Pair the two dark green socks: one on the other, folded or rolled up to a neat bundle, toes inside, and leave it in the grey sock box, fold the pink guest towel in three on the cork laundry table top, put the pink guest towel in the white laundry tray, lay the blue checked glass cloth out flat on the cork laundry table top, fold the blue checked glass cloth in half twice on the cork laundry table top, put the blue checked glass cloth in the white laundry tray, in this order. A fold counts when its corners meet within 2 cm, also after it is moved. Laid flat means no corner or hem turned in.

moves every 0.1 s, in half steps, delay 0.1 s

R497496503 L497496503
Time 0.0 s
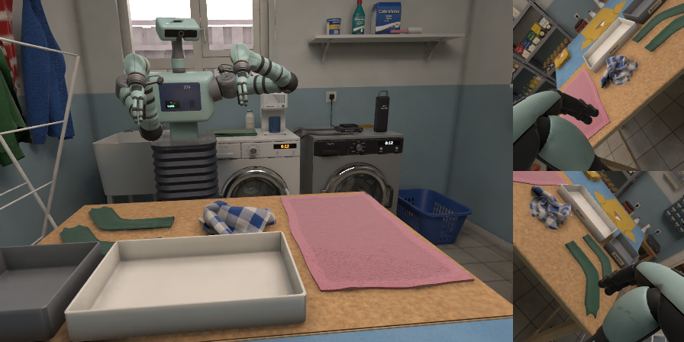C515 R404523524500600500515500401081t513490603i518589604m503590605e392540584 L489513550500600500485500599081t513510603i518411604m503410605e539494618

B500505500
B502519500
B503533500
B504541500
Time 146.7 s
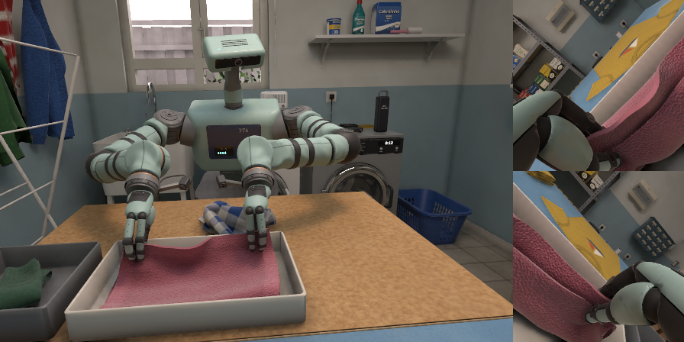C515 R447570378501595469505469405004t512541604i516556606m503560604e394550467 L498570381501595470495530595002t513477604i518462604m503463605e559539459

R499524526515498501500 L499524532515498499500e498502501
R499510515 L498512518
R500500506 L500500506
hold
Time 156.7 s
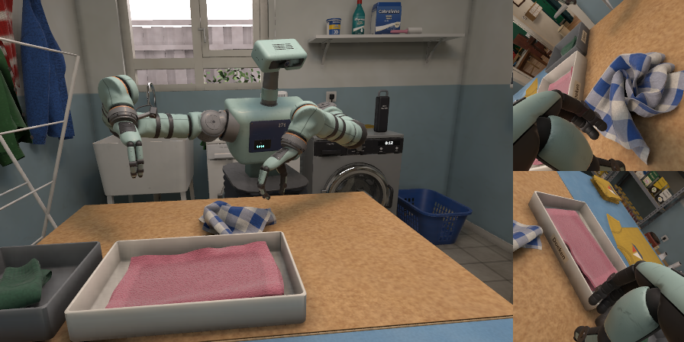C515 R431545428500600500541500409026t513520604i518559605m504559605e393526512 L510563437500600500584500555036t512485605i518436606m504437605e578537501

hold
Lt500501500i499498500m500501499
Lt500508500i498491501m500511494
Lt500517500i497482500m501524478
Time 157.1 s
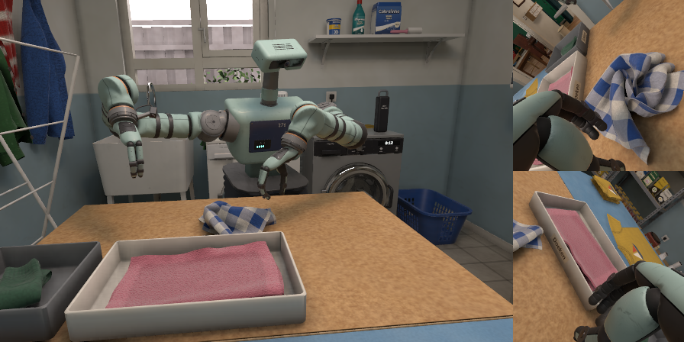C515 R431544428500600500541500409026t513520604i518559605m504559605e393526512 L510563437500600500584500555036t512485605i518436606m504437605e578537501

Lt500522499i496479499m501524468
Lt501519498i497484497m502514469
Lm501504478
Lm500502491
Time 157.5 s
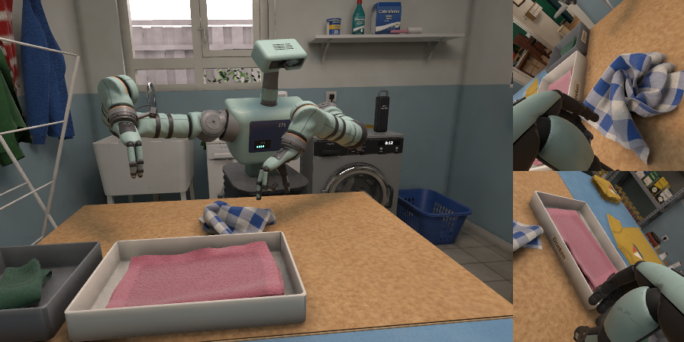C515 R431545428500600500541500409026t513520604i518559605m504559605e393526512 L510563437500600500584500555055t512506604i514415605m505463574e578537501

Lm500501495
Lm500500498
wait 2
Rt500498501i500502501m500498499
Rt500491502i499511502m500490493
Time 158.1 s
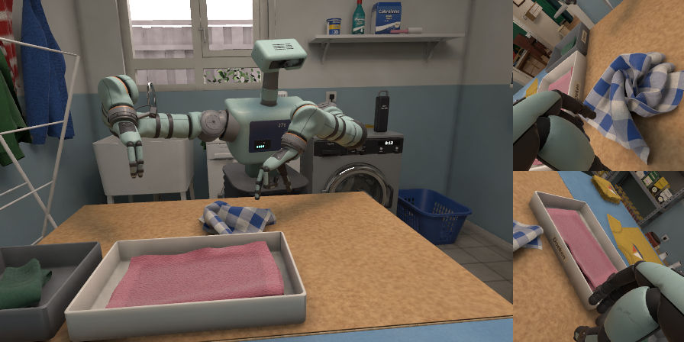C515 R431545428500600500541500409026t513520604i518559605m504559605e393526512 L510563437500600500584500555061t513511603i513411604m505463563e578537501

Rt500480501i497521501m501479478
Rt500474499i496525498m501481466
Rt500478497i496519496m501489470
Rm501497481
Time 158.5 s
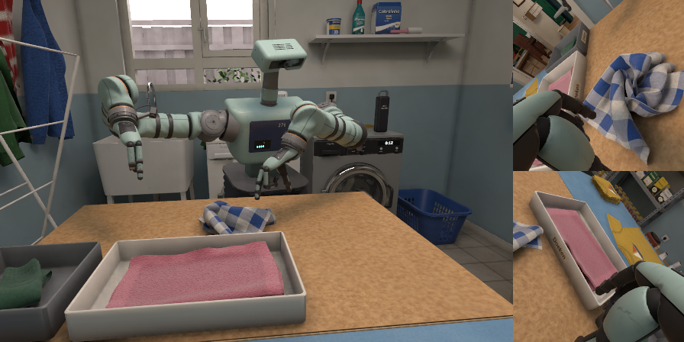C515 R431545428500600500541500409049t513498605i515582606m505537577e393526512 L510563437500600500584500555061t513511603i513411604m505463563e578537501

hold
Ri500502500m500500495
hold
hold
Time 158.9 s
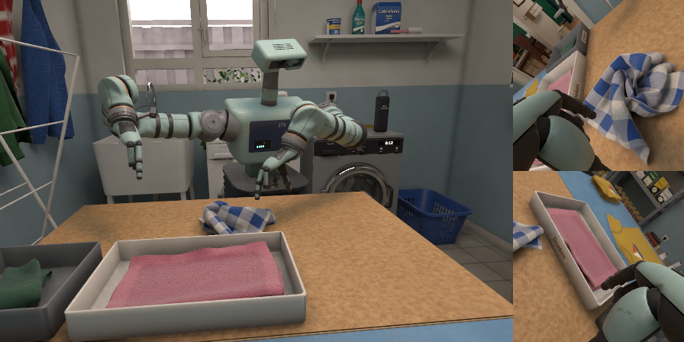C515 R431545428500600500541500409061t513490603i513590604m505536564e393526512 L510563437500600500584500555061t513511603i513411604m505463563e578537501

Rm500500499
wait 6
Le499486498
Le508464497
Le510448498
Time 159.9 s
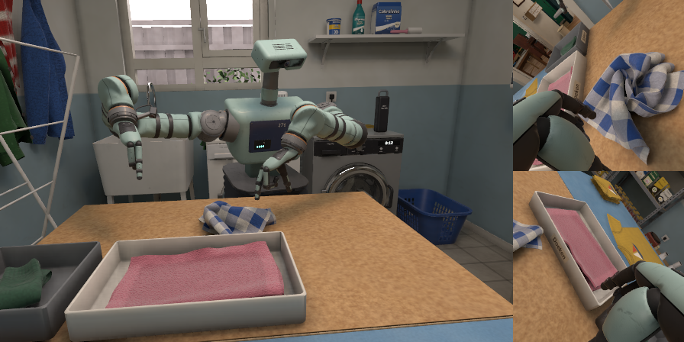C515 R431545428500600500541500409061t513490603i513589604m505537563e393526512 L510563437500600500584500555061t513511603i513411604m505463563e579536501

L501496504e506446500
Le501446502
Le496448501
Le491450503
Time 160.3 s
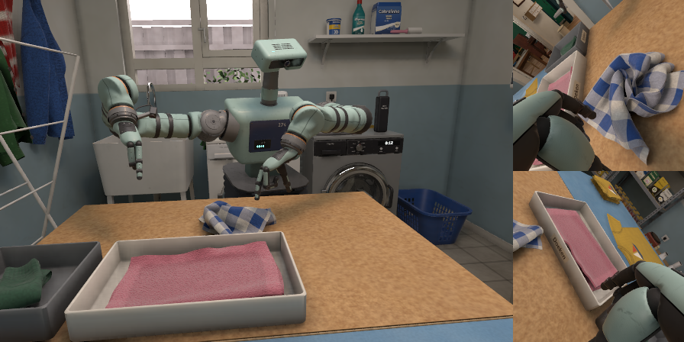C515 R431545428500600500541500409061t513490603i513589604m505537563e393526512 L510563437500600500584500555061t513511603i513411604m505463563e581524501

Le489464504
hold
hold
hold
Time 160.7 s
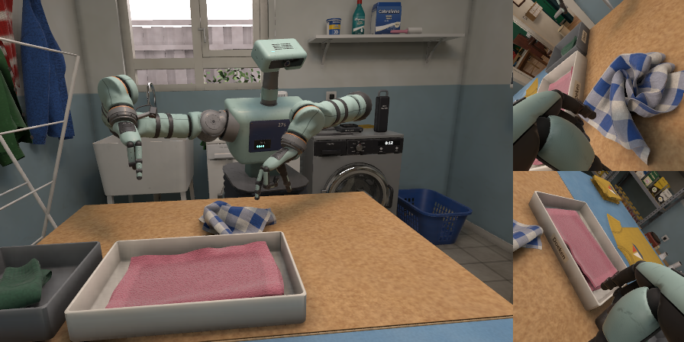C515 R431544428500600500541500409061t513490603i513589604m505537563e393526512 L510563437500600500584500555061t513511603i513411604m505463563e581515502

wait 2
L501496504
R501496504t500509501i500496501 L501496504501498502500t500496501i500511502
R505498502500496500500t500515501i500490501 L504498505499492504500t500490501i500516502
R508502499500492500500t500516501i500489501 L506500506499486509500t500488501i500516501
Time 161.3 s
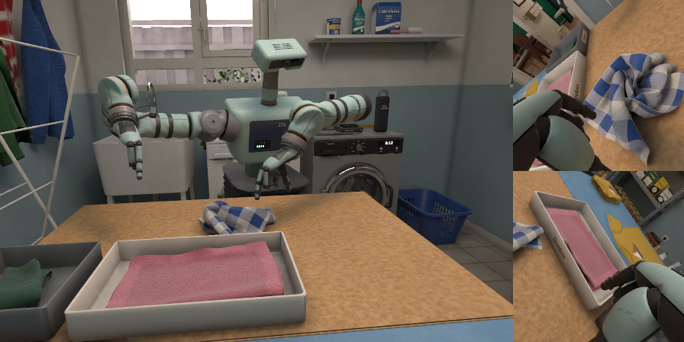C515 R431545428500600500541500409059t513491603i513588604m505537563e393526512 L510563437500600500583500555059t513510603i513414604m505463563e581515502

R512502498500490500500t500513500i500487500 L508500510500478513500t500487500i500512500
R516504496500486500500t500513500i500487500 L507500512501474515500t499488500i499512500
R516504496498486501500t500507500i500487500 L506500511501472515500t499488500i499511500
R516504496498486501500t500506500i500494500 L508502510502470516500t500488500i500505500
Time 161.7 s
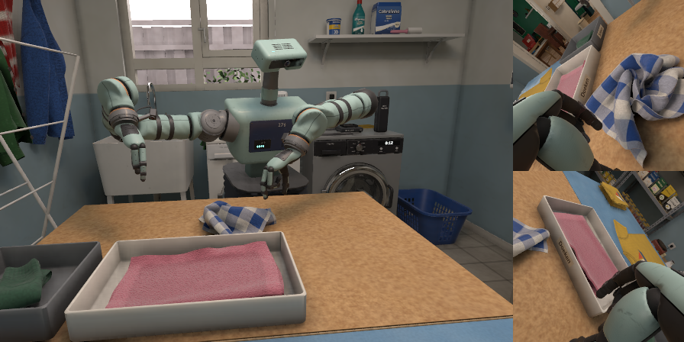C515 R433546427500600501548501413033t513509604i513572605m505537563e395528509 L511564438491600499574507567034t513495604i513432605m505463563e586513503

R516504496500486500500i500495500 L509500512500470517500t500490500i500504500e510468509
R516506496500486500500 L507502512500472517500t501499500i501505499m500500499
R515504495500486500500t500499500 L506502511502472516500t500502500i500501500
R515504495500486500500t500507499i500492499m500500498 L506502511501470515500t500497500i500501500
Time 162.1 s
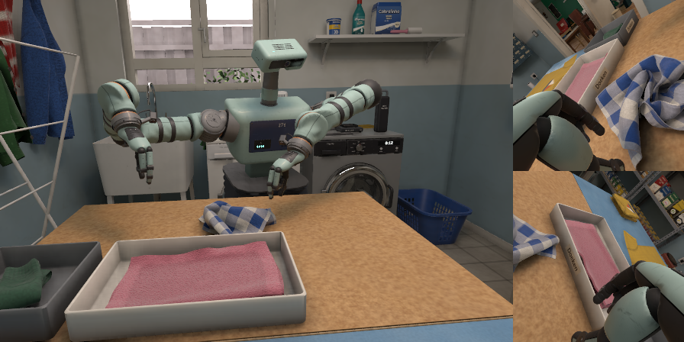C515 R436548425500600500558500418023t513515604i513564605m505537563e397532506 L512565440479598497555515582020t513484605i513440605m505463563e589505506

R516506496498486501500t500499500i499500500m501500500 L509502512501470515500t500492499i500506499
R516504496498486501500t500508499i500493499m500500499 L507502514502472516500t500499500i500501500m500500501
R516504496500486500500t500499500i500503500m500500501 L507502514502470516500t500499500i500499500
R518504496500484500500 L509502512502470516500
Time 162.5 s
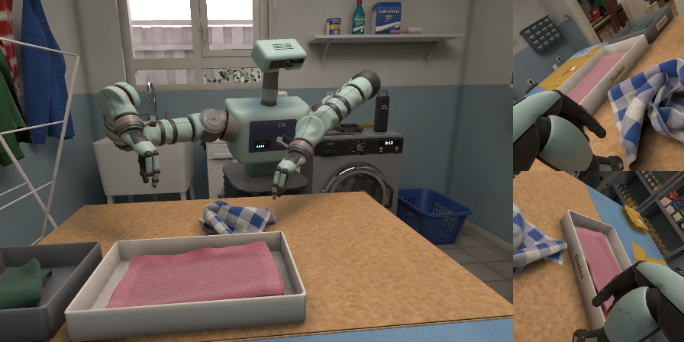C515 R439550423500600500566500425019t513517604i513560605m505537562e399534502 L513566442469595492534519592014t513480604i513443605m505463562e589499508

R517504494500486500500i500504501 L506502511500470517500
R516504496500486500500 L506502511500470517500
R514506497500486500500 L506502511500470517500e511530494
R516506496498486501500 L507502512500470517500e507524495
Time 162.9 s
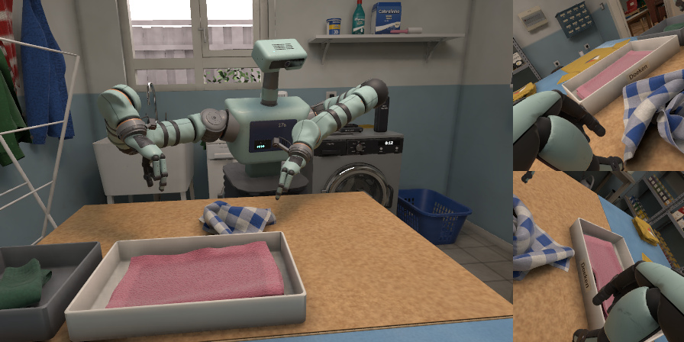C515 R443551421500600501574500433020t513517604i513563605m505537562e403537498 L514567443460590484509521597017t513481604i513440605m505463563e595506507

R515504495498486501500 L507502512502470516500
R515504495500486500500 L506502511502472516500
R516504496500486500500 L504504511500474517500
R516504496500488500500 L506502511499476515500
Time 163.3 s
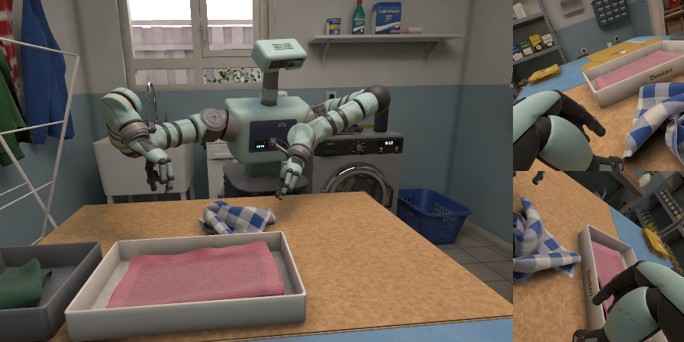C515 R446553420500600500581500442020t513517604i513563606m505537562e406539495 L515568445453585475485520597017t513481604i513440605m505463563e597511506

R510502498500490500500 L505500509500480511500
R506500500 L503500508500486506500
R503496501498498501500
hold
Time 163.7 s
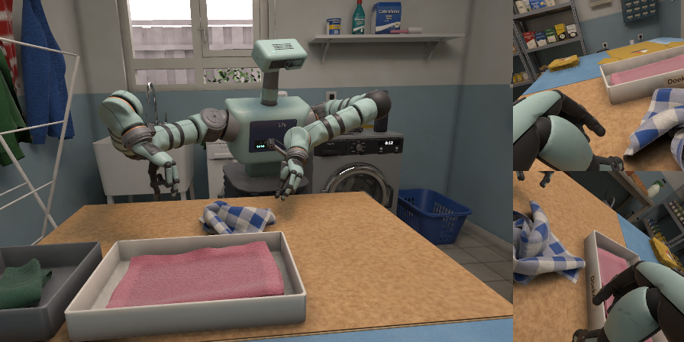C515 R448555419500600500585500448020t513517604i513563606m505537562e409540493 L516569446450581468469518593017t513481604i513440605m505463563e597515506

R501496504
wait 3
R503494503
R504494505 L503496503
hold
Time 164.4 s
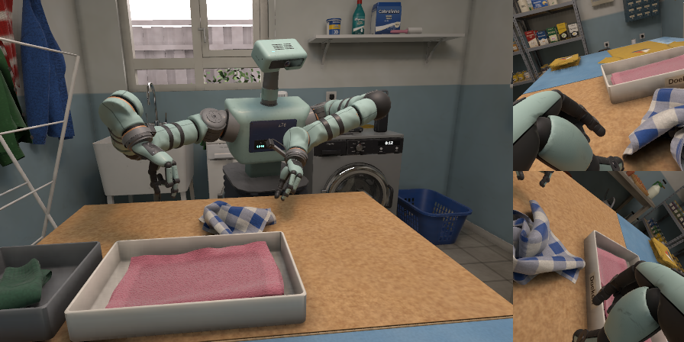C515 R448555419500600500586500448020t513517604i513563606m505537562e409540493 L516569446451581468468518593017t513481604i513440605m505463563e597515506

hold
L492510495
L483526489501500502500
R501498502 L480532486e472526487
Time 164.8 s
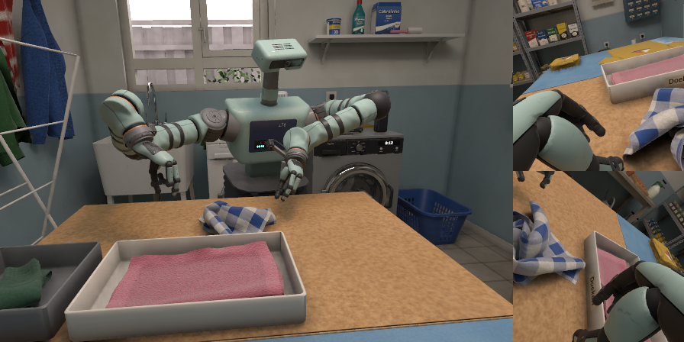C515 R448554419500600500586500448020t513517604i513563606m505537562e408539493 L515570446451581468468518593017t513481604i513440605m505463563e596516505

L480532486
L481524490500500500500
L487518494e485534493
L490516497e490538495
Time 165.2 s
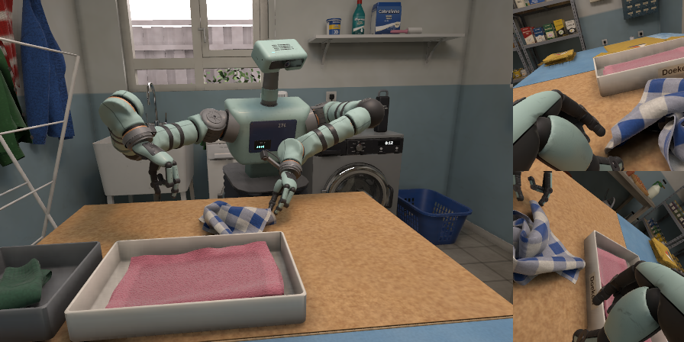C515 R448555419500600500586500448020t513517604i513563606m505537562e408540493 L510577442450581468468517593017t513481604i513440605m505463563e591521503

L492514496e490532497
Le493520498
L501500502
hold
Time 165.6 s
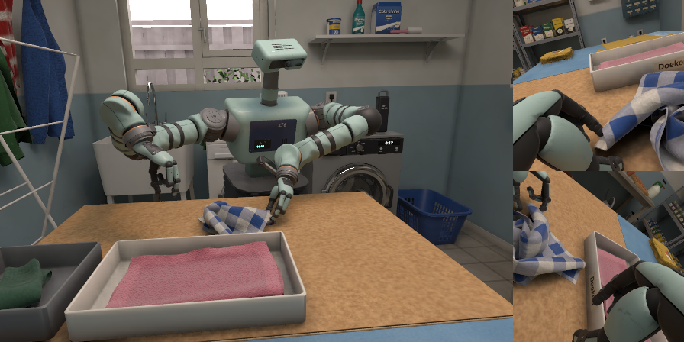C515 R448555419500600500586500448020t513517604i513563606m505537562e408540493 L509581441450581468468517593017t513481604i513440605m505463563e589527502

hold
hold
L501496502t500497500i500502500
L502496499t500495500i500504500
L502496499t500495500
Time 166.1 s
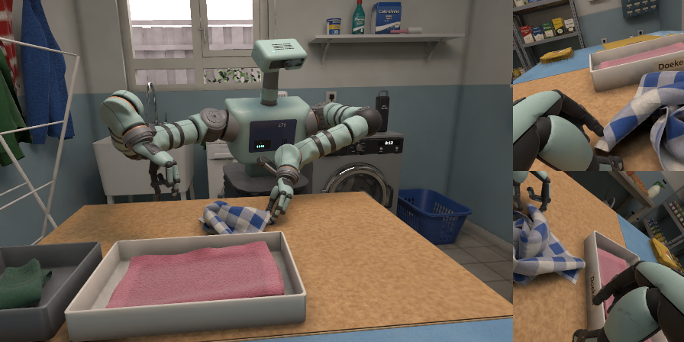C515 R448555419500600500586500448020t513517604i513563606m505537562e408540493 L509581441450581468468517593015t513480605i513441605m505463563e589527502

L502496499t500495500i500504500
Lt500496500i500504500
L503496501t500496500i500504500
L502496499t500496500i500504500
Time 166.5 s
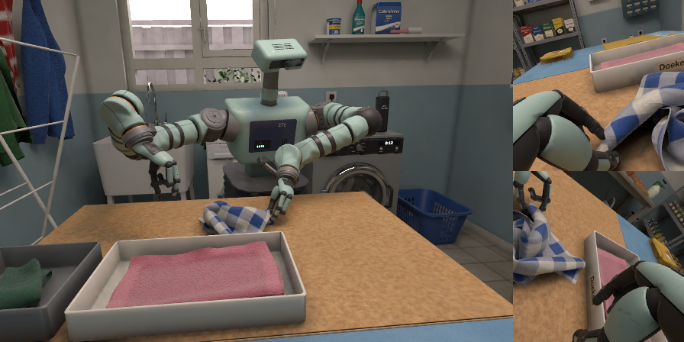C515 R448555419500600500586500448020t513517604i513563606m505537562e408540493 L509581440450581468468517593007t513474605i513446605m505463563e589527502

L502496499t500496500i500504500
L502496499t500496500i500504500
L504494499t499495500i500505500
Lt500495500i501505500
